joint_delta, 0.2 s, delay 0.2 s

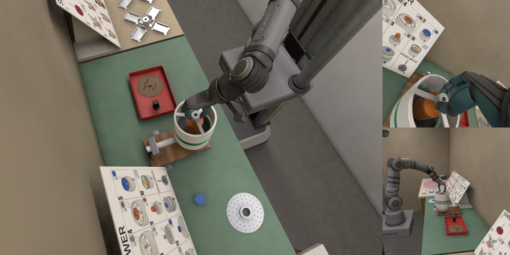R joints -33 4 9 106 -40 59 82, 429 207 218, 0 0 -100, 92 -39 0, 16, tips 13 24 104, 19 52 106, 5 54 106. Torso joints 501. Base. Camera 575 450 804, -19 -33 -92, -93 37 5

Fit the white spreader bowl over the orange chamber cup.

R500506499515491484515485t502520494i499490497m500489496 B500500500
